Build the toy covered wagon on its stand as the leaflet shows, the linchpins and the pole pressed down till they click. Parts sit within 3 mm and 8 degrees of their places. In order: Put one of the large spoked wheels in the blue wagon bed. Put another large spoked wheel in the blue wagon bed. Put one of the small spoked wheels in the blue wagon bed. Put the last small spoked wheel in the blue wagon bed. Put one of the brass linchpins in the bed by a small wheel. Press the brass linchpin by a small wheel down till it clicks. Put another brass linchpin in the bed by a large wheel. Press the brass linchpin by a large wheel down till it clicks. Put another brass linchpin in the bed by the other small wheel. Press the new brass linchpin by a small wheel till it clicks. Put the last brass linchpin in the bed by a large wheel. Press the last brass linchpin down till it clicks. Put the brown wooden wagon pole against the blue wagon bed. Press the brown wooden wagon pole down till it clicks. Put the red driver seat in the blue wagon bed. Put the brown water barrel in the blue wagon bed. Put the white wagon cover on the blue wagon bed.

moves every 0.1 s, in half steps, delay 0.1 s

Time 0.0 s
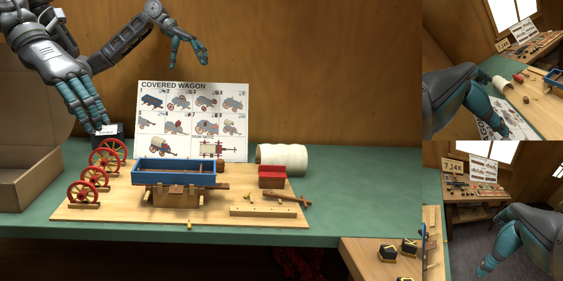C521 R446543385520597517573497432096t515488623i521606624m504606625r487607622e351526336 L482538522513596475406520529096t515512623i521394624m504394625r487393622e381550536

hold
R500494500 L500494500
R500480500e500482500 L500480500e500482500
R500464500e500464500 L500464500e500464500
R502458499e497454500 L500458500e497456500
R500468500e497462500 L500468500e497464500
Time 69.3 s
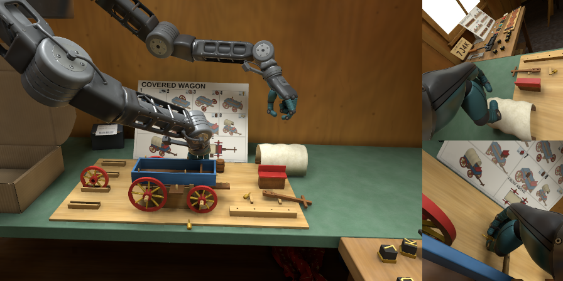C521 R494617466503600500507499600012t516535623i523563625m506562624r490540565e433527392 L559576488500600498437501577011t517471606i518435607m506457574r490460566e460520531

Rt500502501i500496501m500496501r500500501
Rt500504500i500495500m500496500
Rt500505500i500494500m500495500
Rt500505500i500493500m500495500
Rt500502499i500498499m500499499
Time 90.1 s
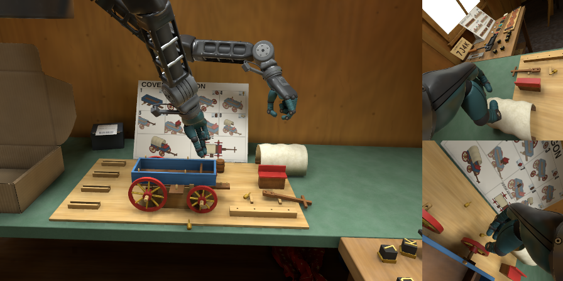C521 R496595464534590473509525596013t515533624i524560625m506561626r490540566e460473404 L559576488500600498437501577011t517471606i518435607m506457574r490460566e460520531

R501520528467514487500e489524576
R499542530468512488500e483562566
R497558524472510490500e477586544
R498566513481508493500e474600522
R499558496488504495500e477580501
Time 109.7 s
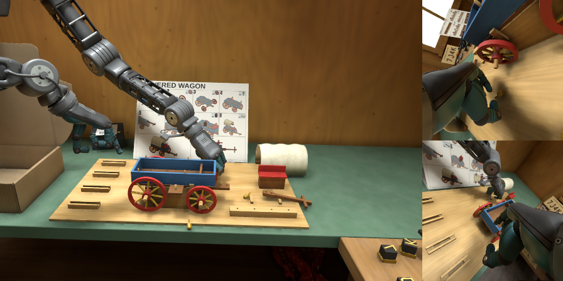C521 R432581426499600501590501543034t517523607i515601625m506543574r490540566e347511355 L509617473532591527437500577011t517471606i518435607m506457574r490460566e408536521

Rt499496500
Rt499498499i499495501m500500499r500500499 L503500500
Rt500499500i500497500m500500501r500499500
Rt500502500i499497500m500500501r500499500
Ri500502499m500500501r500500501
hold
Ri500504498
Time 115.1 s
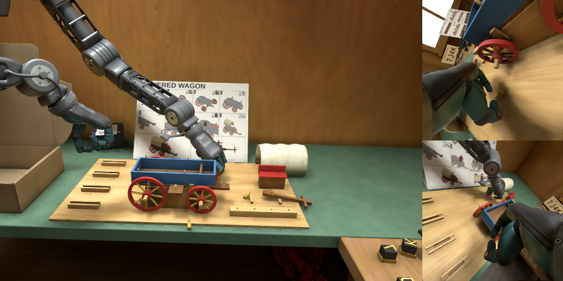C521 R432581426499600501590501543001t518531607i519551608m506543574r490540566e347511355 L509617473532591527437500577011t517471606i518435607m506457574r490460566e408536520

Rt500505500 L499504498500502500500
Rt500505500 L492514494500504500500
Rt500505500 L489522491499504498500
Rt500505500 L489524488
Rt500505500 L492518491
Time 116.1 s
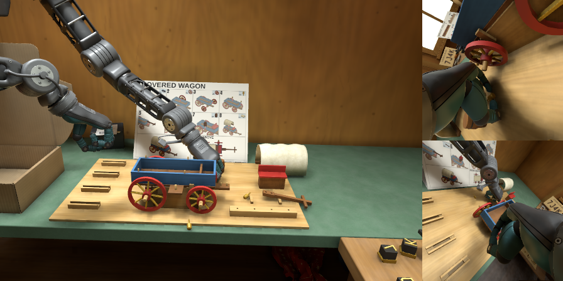C521 R432581426499600501590501543000t517540606i519551608m506543572r490540564e347511355 L507622471533591525438501579010t517471606i518435607m506457574r490460566e408536518

Rm500500497r500501498 Li500504500
Rr500501498 Li500505500
Rm500500498 Lt500499500i501505500
Lt500499500
Rt501502499 Lt500504500i501505500
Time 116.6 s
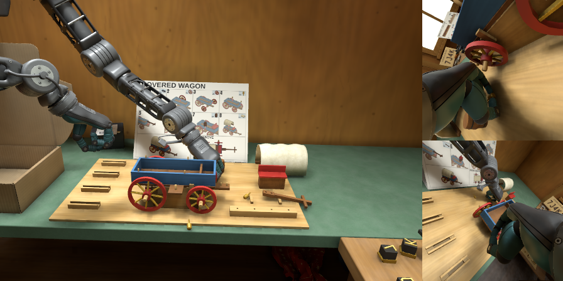C521 R433581426499600501590501543000t517540606i519551608m506543569r490541561e347511355 L507622470534591525438501579002t517466607i518441608m506457574r490460566e408536518

Ri501498499 Lt500500499i500501499
Rt500501499 Lt500496498i500503498m500500498r500500498
Lt501492496i501504497m500500497r500500497
Lt501494497m500500497
Lt501494498i501506498m500500497r500500497
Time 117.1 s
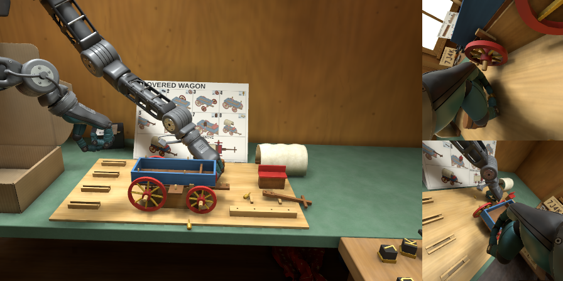C521 R433581426499600501590501543000t517539606i520551608m506543568r490541561e347511355 L507622471533591525438501579001t518465605i519442607m506457571r490460563e408536518

Lm500500497r500500497
Lm500500497
Li501506497m500500497r500500497
R503500500500502500500 L501496502
R518502500503508500500 L507480505500500503500m500500497r500499497
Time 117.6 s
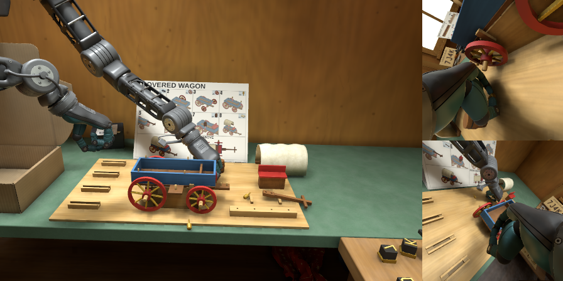C521 R433581426499600501590501543000t517539606i520551608m506543568r490541561e347511355 L507622471533591525438501579001t518465606i519443607m506456567r490459559e408536518

R537504500505514503500 L514464507495496507500t500496498i501505498m500500497
R557506501508522503500 L513460502488490513500t500498499i501503499r500499498
R568506499510528502500 L507468496482484519500m500499499r500499499
R572510498510532502500 L502476493477480523500m500499501r500499500
R577508499510532502500 L498480491476480524500r500500501
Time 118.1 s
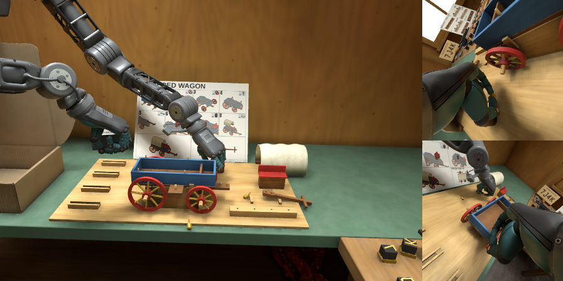C521 R447583426497600509597501523000t517539606i520551608m506543568r490541561e353513364 L508614471519597517431501572001t518466606i519443608m506456564r490458557e410534521

R578506501511532501500 L498480491476480524500i500503498
R572512498511530501500e536498559 L499482493476480524500
R558524497508526501500 L498482494474480525500
R543534497504518499500 L496482493473480524500
R520540501502510499500 L496482495473480521500
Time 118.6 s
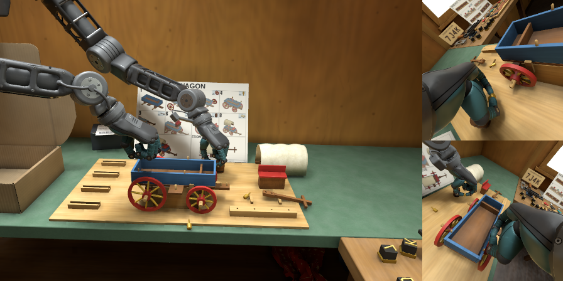C521 R464588426498598518600502500000t517539606i520551608m506543568r490541561e361514380 L507609468497600496419500558001t518466606i519443608m506455565r490458558e412533521

R506534500 L495484494473480521500
R500518500 L495484494472480519500
L496484493470478518500
L495486494469478516500
L493486495469480516500
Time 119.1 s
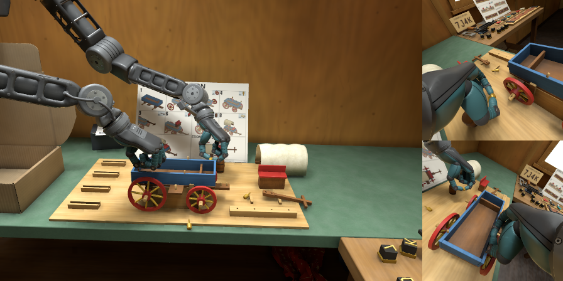C521 R464592426499598518600501498000t517539606i520551608m506543568r490541561e362515383 L505605465483593468409498542001t518466606i519443608m506455565r490458558e411534521

L495486497469480514500
L496484495468480512500
L492486494467480511500
L492486494467480511500
L492486494467480508500
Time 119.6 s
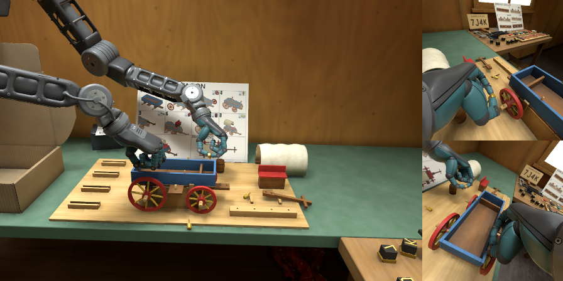C521 R464593426499598518600501498000t517539606i520551608m506543568r490541561e362515383 L503601462482578440403498526001t518466606i519443608m506455565r490458558e406537521

L492486494467480508500
L492488494466478506500
Rt501503499 L492488494466480506500
L491492492470482505500
L492498491471482504500
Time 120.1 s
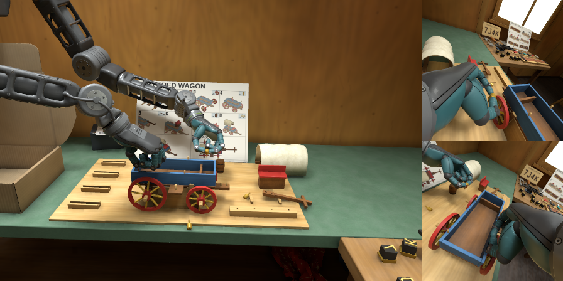C521 R464593426499598518600501498000t518540606i520551608m506543568r490541561e362515383 L501596460491555417400497509001t518466606i519443608m506455565r490458558e398541519

Rt500502499 L494512487476484503500
L494526484481490503500
L497536484
L499536487497498500500
L499522493t500498500m500500501r500500501
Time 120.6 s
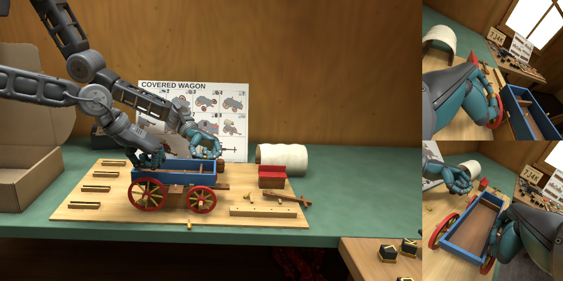C521 R464592426499598518600501498000t518540606i520551608m506543568r490541561e362515383 L501602456497544410400496501001t518466606i519443608m506455565r490458558e398541511

Rt500501499
hold
hold
R500506500 L502502499498500501500t500497499i501504498
R500510500502500499500 L500506497497500500500t500495498i501506497m500500499r500499499
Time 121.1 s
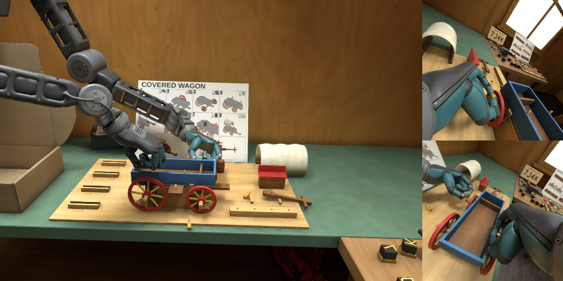C521 R464593426499598518600501498000t517539606i520551608m506543568r490541561e362515384 L500603455497543410400496501002t518466606i519443608m506455566r490458559e399541510

R500512500503500500500 L500506497494500500500i501506496m500500498r500499498
R502510499 L499506498494500500500t500494497i501507496
R502510499 L499504498494498500500m500500498
R500510500 L499504498496498498500t500494498r500500499
R498508501502500499500t501504498i500497497 L499504498497500500500
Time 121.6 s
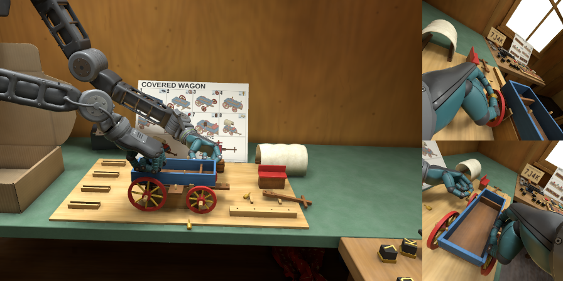C521 R465595426499598519600501498000t517539606i520551608m506543568r490541561e362516385 L500605455498539408400497500001t518466606i519443608m507455563r490457557e401540508

Rt501509495i501492494r500500499
R497506503t502513492i502488491m500501498r500501498
Rt503513492m500500497r500501497
Rm500500497
Rt502508495i502492495m500500497r500501497
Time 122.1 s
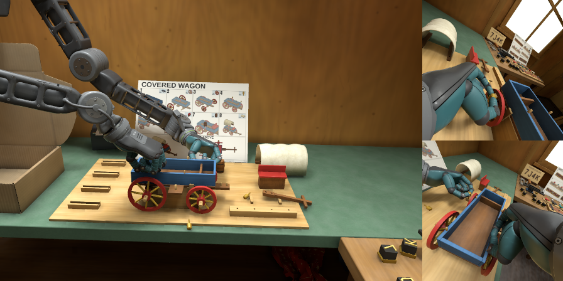C521 R465595426499598520600501498000t517540605i520551607m506544566r490542558e362516385 L501605455498539408400496501001t518465606i518443608m507455563r490457556e401540508

Rt502503498i501497498m500500497
Rt501500500i500501500r500501498 L498502504
Rm500501500r499500500
Rt501500500m500501502r500499502
Rt502504497i502495497m500500504r500499503
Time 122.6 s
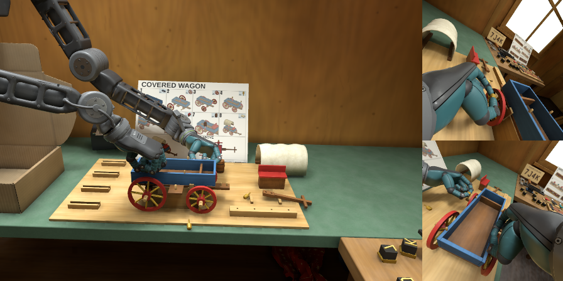C521 R465595426499598520600501498000t516540605i519552607m507544564r489543557e362516385 L500605455498539408400496501001t518465606i518443608m507455563r490457556e401540508

Rt502509494i502490493m500500502
Ri502490493m500500499r500501499
Ri500492495m500500497r500501497
Rt502504498i501496498m500500497 L500500500499500498500
Rt502499501i501501501m500500497r500501498
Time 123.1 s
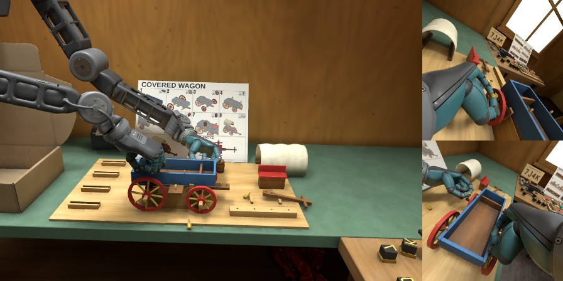C521 R465596426499598520600501498000t516541604i520550606m507544563r490543556e362516385 L500605455498538408400497501001t518465606i518443608m507455563r490457556e401540508

Rt501498501m500501499
Rm500500502r500499502 L498500501
Rt502504498i500496497m500500504r500498503 L498500501500500497500
Rt503509495i501491494
Rt503512493i502489492m500500501r500500501
